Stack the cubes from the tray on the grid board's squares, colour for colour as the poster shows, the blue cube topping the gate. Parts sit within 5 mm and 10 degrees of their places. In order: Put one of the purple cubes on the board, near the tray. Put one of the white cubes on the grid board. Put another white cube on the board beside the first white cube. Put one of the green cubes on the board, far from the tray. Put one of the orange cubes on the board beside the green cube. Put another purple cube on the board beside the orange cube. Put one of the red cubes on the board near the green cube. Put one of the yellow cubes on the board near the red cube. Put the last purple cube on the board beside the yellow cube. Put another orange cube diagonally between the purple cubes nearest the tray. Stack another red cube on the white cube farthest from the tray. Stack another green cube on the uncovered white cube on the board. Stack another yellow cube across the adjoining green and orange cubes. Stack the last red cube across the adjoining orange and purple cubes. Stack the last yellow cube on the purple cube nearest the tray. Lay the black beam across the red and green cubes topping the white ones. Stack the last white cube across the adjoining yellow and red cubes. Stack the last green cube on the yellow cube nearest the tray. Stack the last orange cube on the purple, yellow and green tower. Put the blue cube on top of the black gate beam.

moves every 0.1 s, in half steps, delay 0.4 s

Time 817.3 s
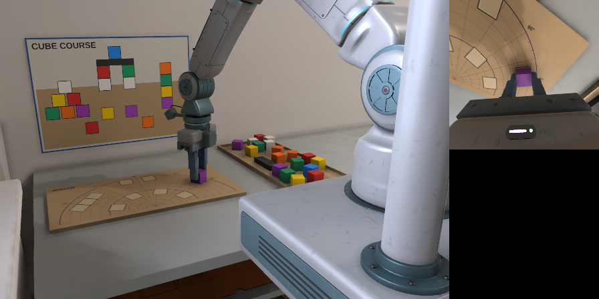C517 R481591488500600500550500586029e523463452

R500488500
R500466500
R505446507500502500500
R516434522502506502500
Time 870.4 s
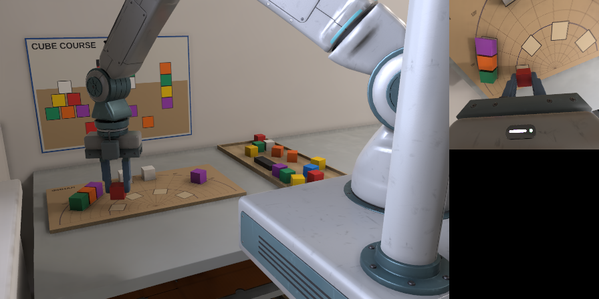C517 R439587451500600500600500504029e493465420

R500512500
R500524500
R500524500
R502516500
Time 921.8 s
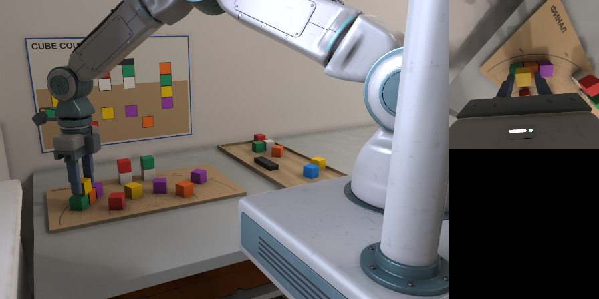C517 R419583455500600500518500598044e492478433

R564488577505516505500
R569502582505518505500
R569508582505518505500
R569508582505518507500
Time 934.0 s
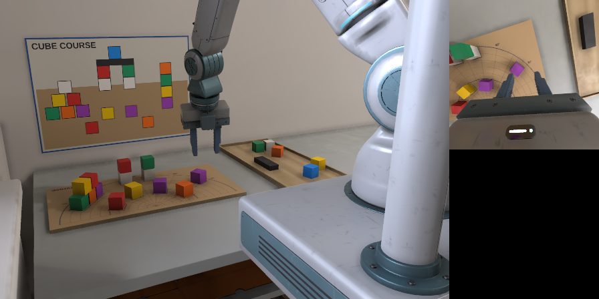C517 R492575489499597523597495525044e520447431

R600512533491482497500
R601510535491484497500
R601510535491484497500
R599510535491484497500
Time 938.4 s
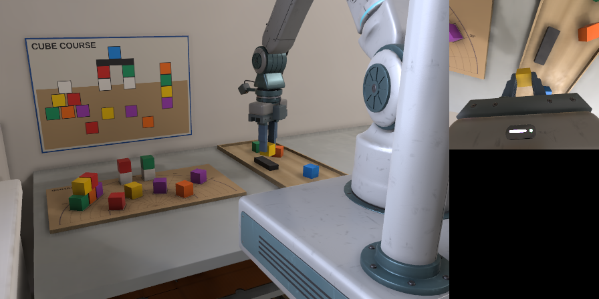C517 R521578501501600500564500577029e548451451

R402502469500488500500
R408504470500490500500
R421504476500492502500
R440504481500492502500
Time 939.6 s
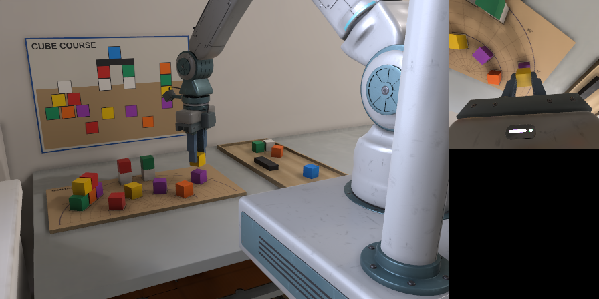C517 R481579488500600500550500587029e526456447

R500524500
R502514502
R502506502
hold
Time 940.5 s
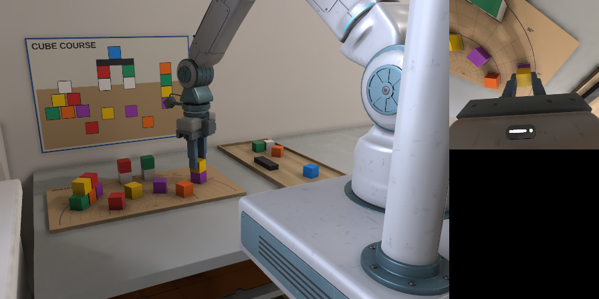C517 R481584488500600500550500587029e525459449

R500488500
R500470500
R504446501500502500500
R509426505500506500500
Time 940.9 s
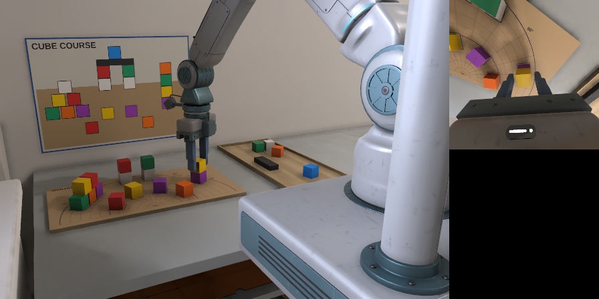C517 R481584488500600500550500587044e525459449

R527438520500512500500
R555472540500522500500
R575504555500528500500
R580520559500530500500
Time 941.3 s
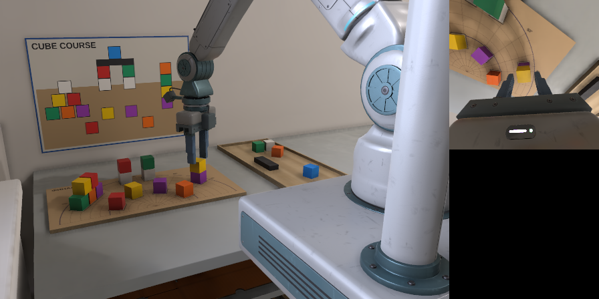C517 R482576489500600500551500586044e528453445

R582526558500528500500
R582528558500528500500
R582530558500530500500
R580528557500530500500
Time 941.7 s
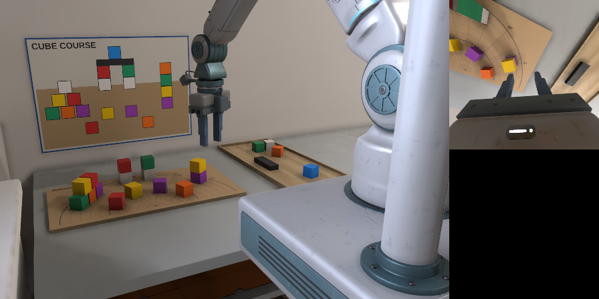C517 R494571497500600500565500576044e535452448

R577528555500528500500
R573526554500526500500
R562524545500524500500
R545522531502518500500
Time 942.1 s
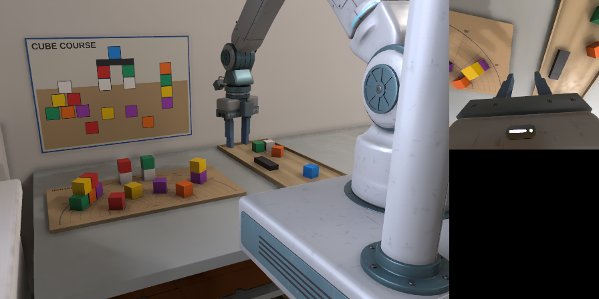C517 R511577510500600500580500561044e542457455

R527514518502510500500
R511506508
hold
R500500500
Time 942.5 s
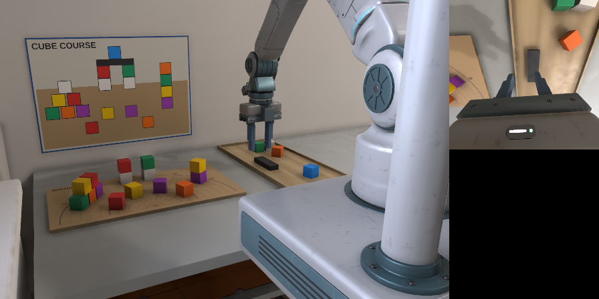C517 R526583520500600499590501545044e547463461

hold
hold
R500516500
R500532500
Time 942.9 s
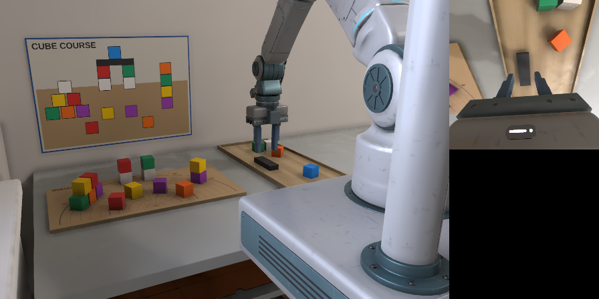C517 R528584522500600500591500542044e547463461

R500542500
R500540500
R502530498
R500518500
R500508500
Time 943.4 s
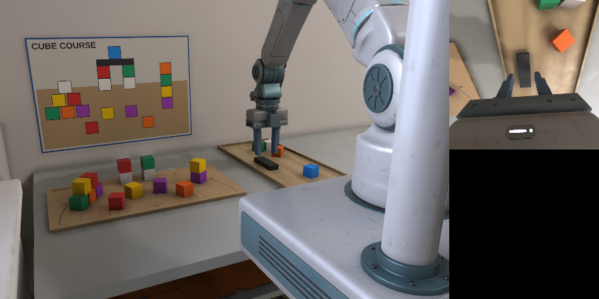C517 R528589522500600500591500542044e547467464

hold
hold
hold
R500500500500500500460
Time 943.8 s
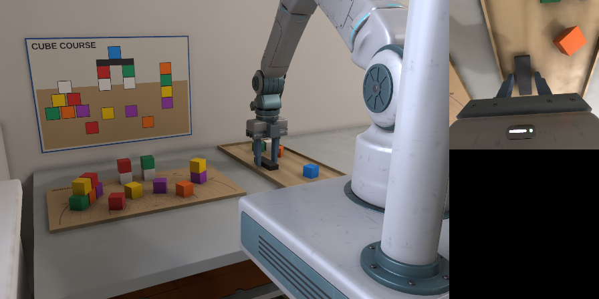C517 R528594522500600500591500542044e546470465

R500500500500500500460
R500500500500500500468
hold
R500488500
R500468500
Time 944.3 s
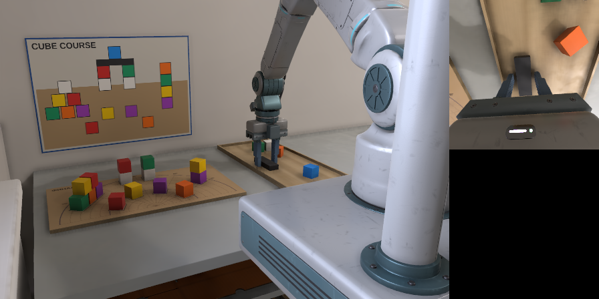C517 R528595521500600500591500542029e546470465

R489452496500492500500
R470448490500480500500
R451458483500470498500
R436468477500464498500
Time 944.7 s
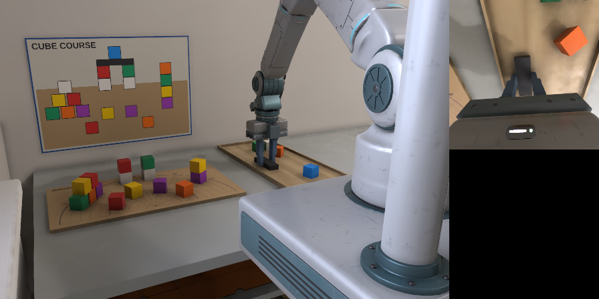C517 R528593522500600500591500542029e546468464

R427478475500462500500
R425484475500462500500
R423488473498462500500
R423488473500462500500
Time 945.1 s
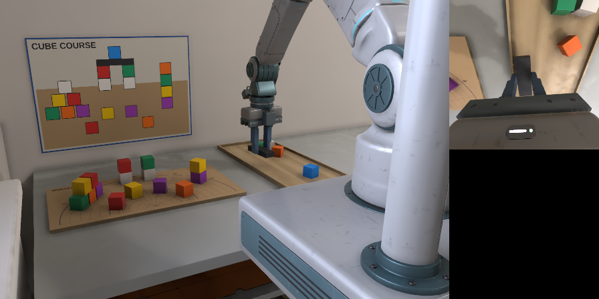C517 R521583519500600500583500556029e544462460

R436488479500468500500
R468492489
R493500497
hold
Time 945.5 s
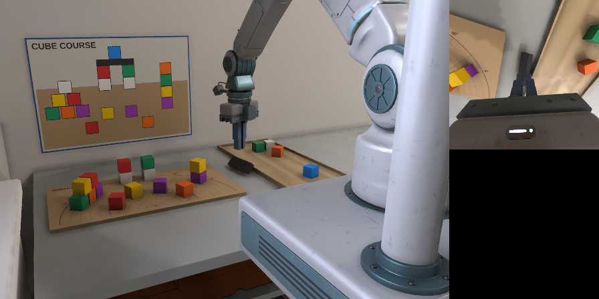C517 R504580514500600500563500577000e538462457

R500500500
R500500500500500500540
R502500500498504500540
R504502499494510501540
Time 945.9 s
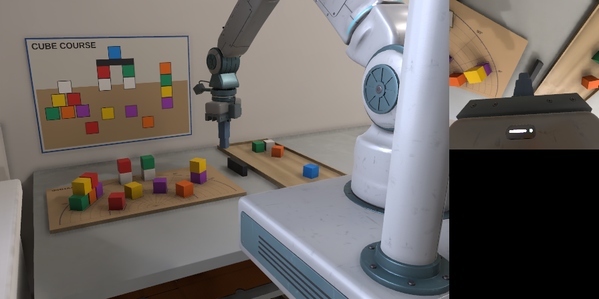C517 R498579512500600500555500584000e536462457

R504502499490518502540
R506502499486526500540
R508502499484530500526
R508504499482532501500
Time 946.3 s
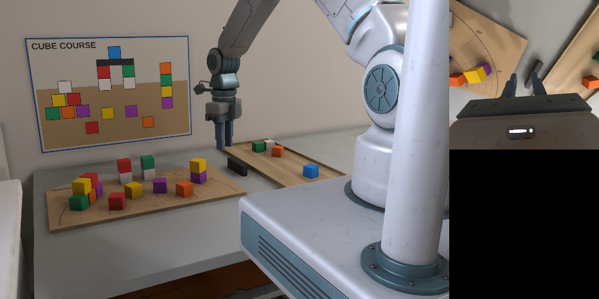C517 R498579511500600499556501583053e536462457

R508504497482532501500
R508504497482532501500
R508502497482532501500
R508502499480532503500
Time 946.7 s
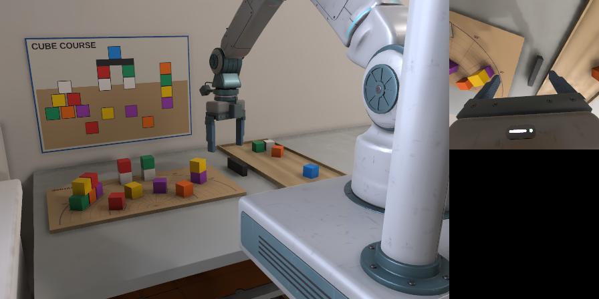C517 R500579511499599488571509570106e538466460

R506502499480534503500
R506504499482534501500
R506504499482532501500
R504502499482532501500
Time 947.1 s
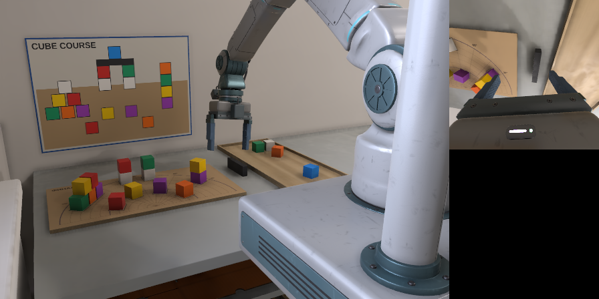C517 R501580511494597476586518549106e540470464

R506502499482532501500
R506502499482532503500
R506504499482532503500
R504502501482532501500
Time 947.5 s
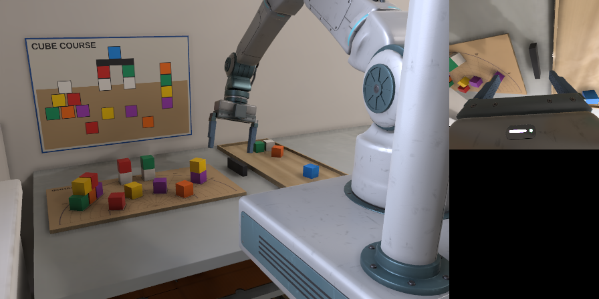C517 R502581510485592465594524523106e542474467

R504502501482534501500
R506502499480534501500
R506502501482532501500
R504502501482532503500
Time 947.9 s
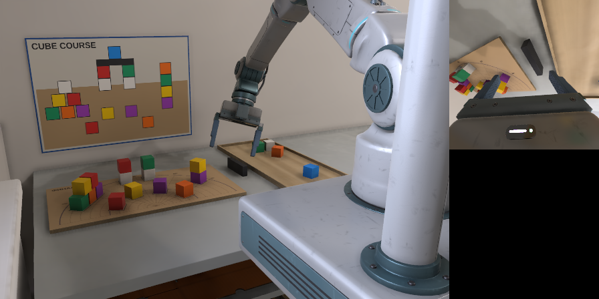C517 R504581510475587458597526496106e546478470

R504502501482532503500
R507502503482532501500
R505502503482532501500
R505502503482532501500
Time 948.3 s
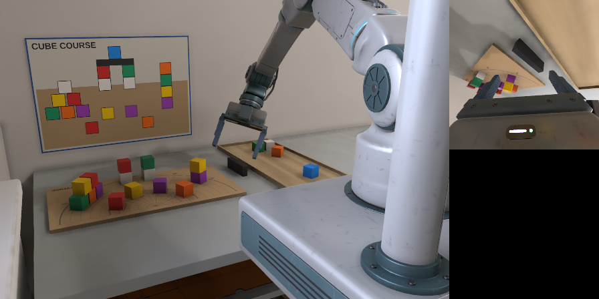C517 R504581511464581454592524469106e550480472

R505502503482532501500
R505502503482534501500
R505504503482534503500
R505502503482532503500
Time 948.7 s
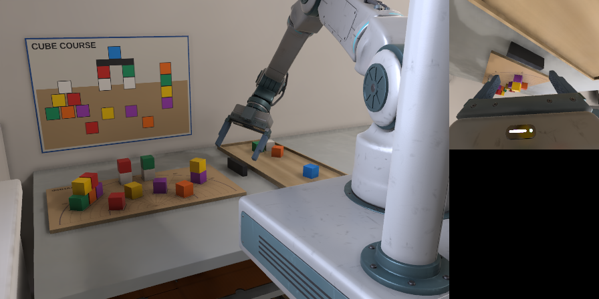C517 R505582511452574454581519445106e554482473

R505504503482530501500
R505504505482530501500
R505504503486526502500
R503502504490520502500
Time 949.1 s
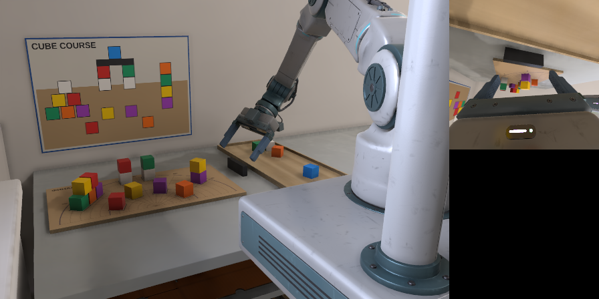C517 R506583512440567458565511425106e559483474

R498500502494510501500
R500500500498504500500
hold
hold
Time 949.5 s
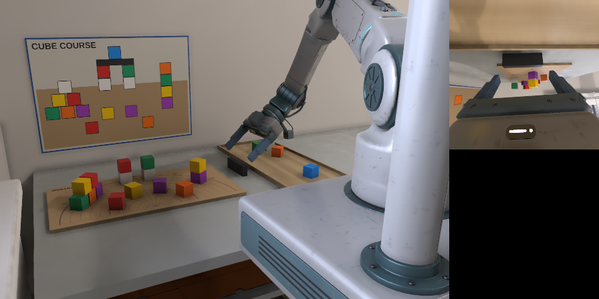C517 R507583513431562463548502412106e562483474

R498504500
R498518500
R498532500
R500540500
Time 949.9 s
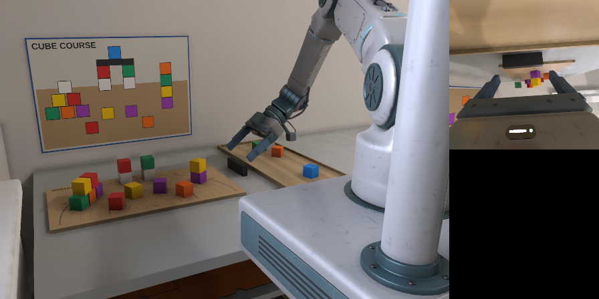C517 R507583513430561464545500411106e563483474

R500540500
R500530500
R500520500
hold
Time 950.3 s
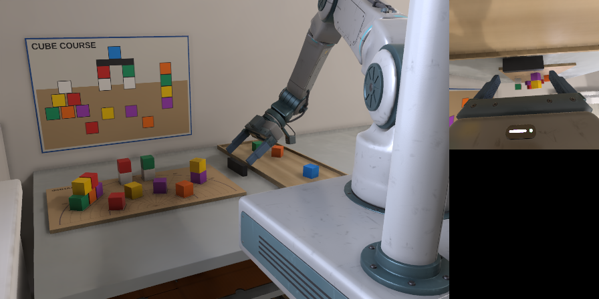C517 R507588513430561464545500411106e563488476

hold
R500500500
hold
hold
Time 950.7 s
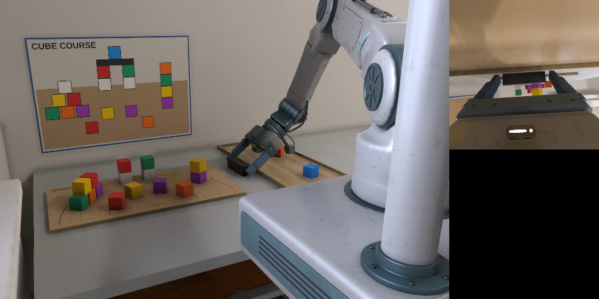C517 R507594513430561464545500411106e562491477

hold
R500500500500500500460
R500500500500500500460
R500500500500500500460
R500500500500500500490
R498492498502498498490
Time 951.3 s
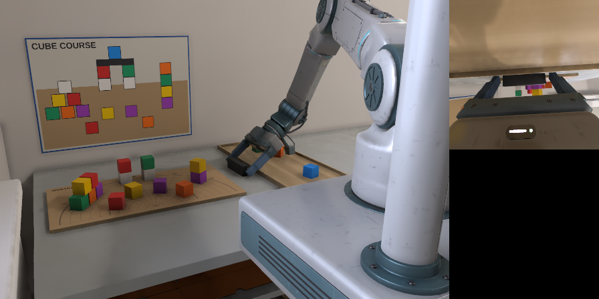C517 R507594513430561464545500411101e562491477

R493478497506494497490
R483466493514490496500
R470462488521484493500
R457464484525480490500
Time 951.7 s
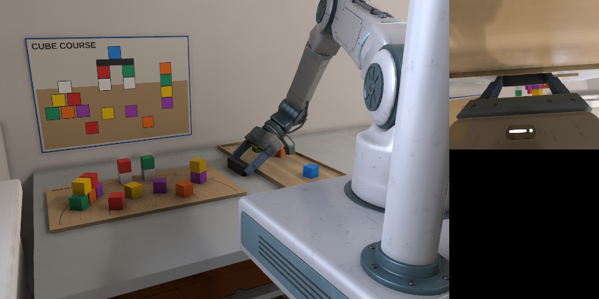C517 R507593513430562464546500411089e562491477

R451464481529480490500
R449464482529480491500
R449464482529478491500
R449466482529478490500
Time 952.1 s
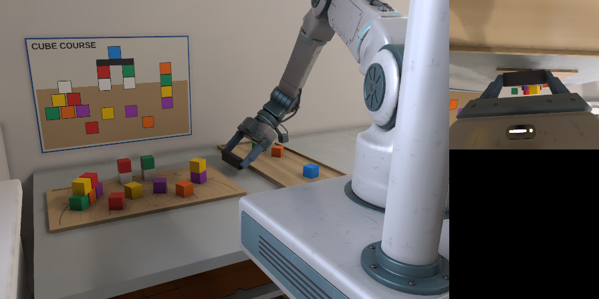C517 R501586511437570466555510417089e556481473

R448466480531478489500
R447466482531478489500
R447466484529478490500
R447466484529480490500
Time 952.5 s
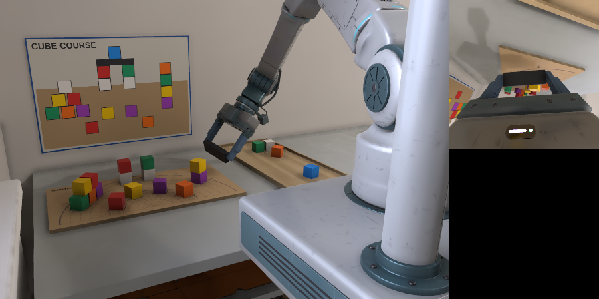C517 R490579507447581474569522431089e547469465

R447464482529480491500
R447464482529478491500
R447464484531478489500
R447464484531478489500
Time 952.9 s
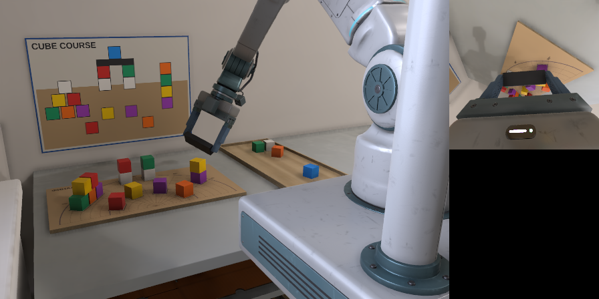C517 R478572503458589485581530449089e538460456

R447464482529478490500
R447464484529480490500
R447464484531480489500
R445462482531478491500
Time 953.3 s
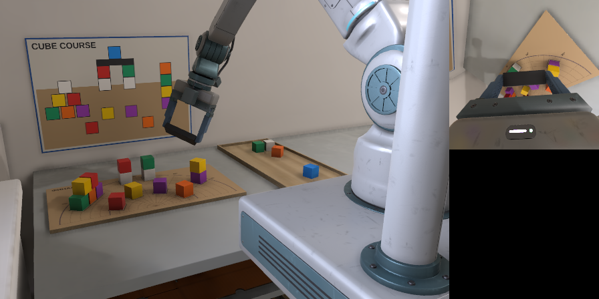C517 R467564500466594499590532470089e529453445

R445462482529478491500
R445466484529480490500
R441474483531480489500
R447494484531478491500
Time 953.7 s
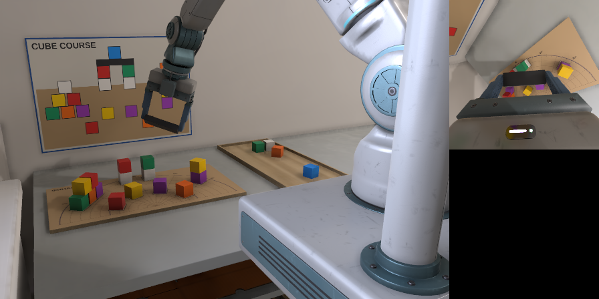C517 R455556496472595515595530492089e520449434

R462524490531478491500
R480550499529480490500
R490562503529480490500
R497566505529480491500
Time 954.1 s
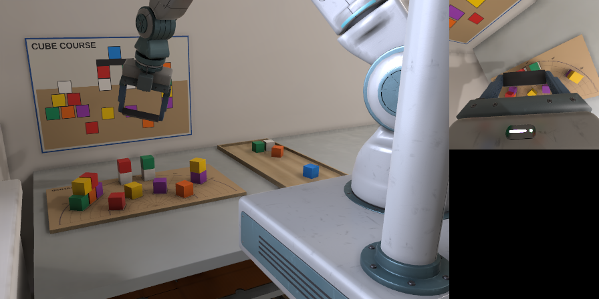C517 R443551493475592531597522513089e511448423

R501564504529480491500
R500554502525482492500
R500538502517488493500
R500522502512494496500
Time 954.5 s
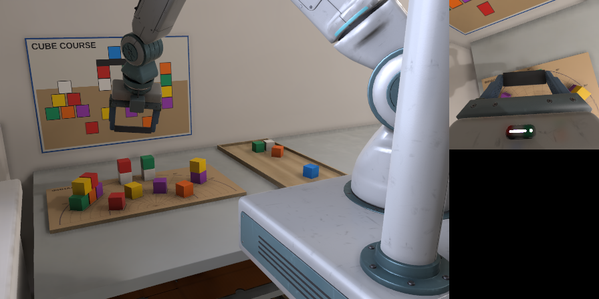C517 R440564493475585546594510532089e499455416

hold
R500502500502498500500
hold
hold
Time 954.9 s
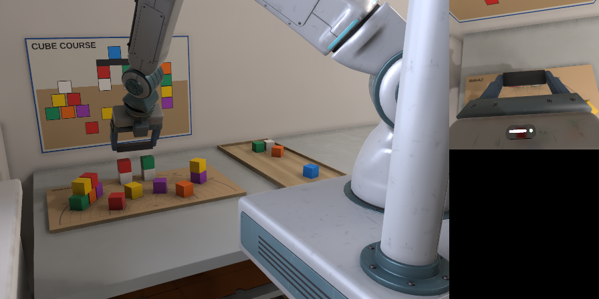C517 R440572494474579555591500542089e490463409

hold
hold
R502502500
hold
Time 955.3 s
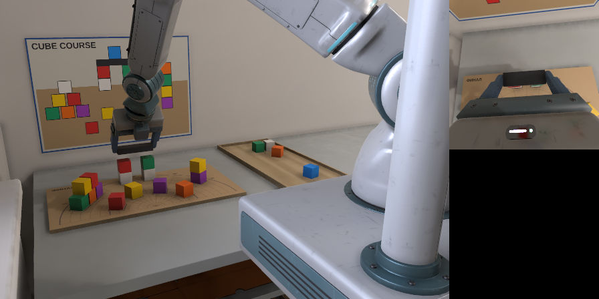C517 R440573494474579556591500542089e489463408

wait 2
R500514500
R500528500
R500526500
R500514500
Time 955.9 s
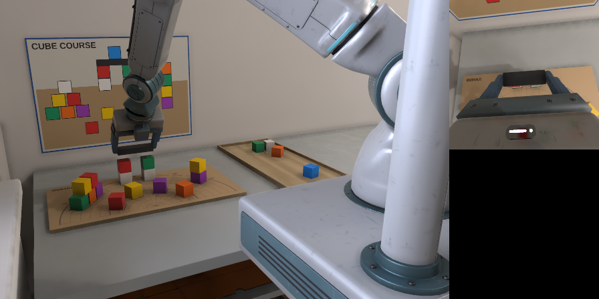C517 R440573494474579556591500542089e489463408

R502506500
hold
hold
R500504500498500500513
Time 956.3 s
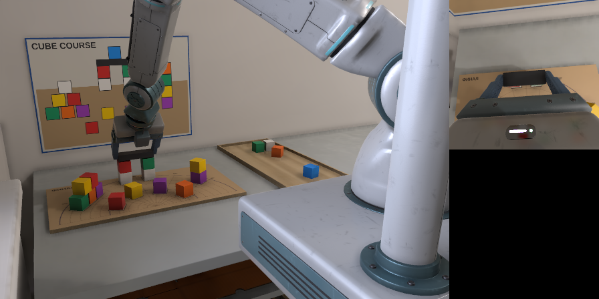C517 R440577494474579556591500542089e487466409

hold
hold
hold
R502488500
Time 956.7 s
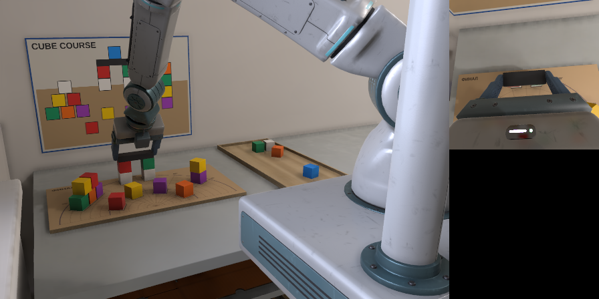C517 R440577494474579556591500542091e487467409

R502468500
R509448505500496498500
R521436515497490494500
R541450532495480491500
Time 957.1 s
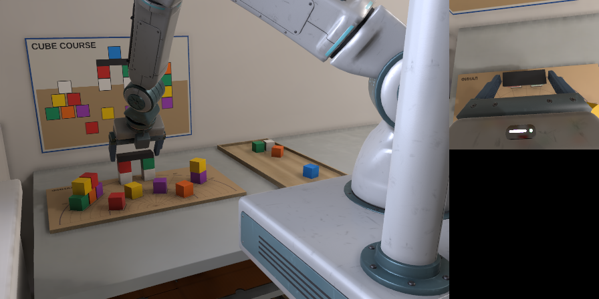C517 R440577494474579556591500542102e487466409

R564480549494472487500
R578504559493468483500
R580514561493468483500
R580516561494468485500
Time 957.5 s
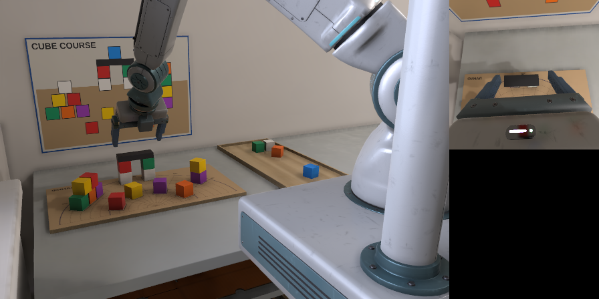C517 R445566497473581552587498549102e498456416

R582518560491466483500
R582518560491466483500
R582516562492468485500
R582518560492468485500
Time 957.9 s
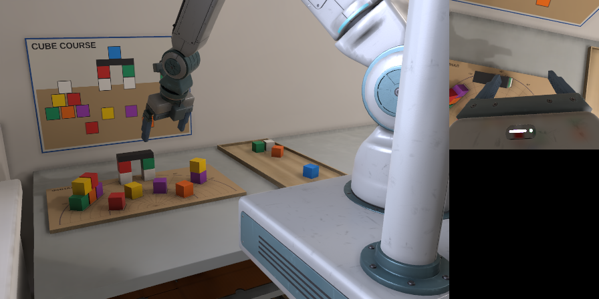C517 R461568509472587541572491569102e519453438

R584520560491468483500
R584520560491468483500
R582520558494466485500
R582518558494466485500
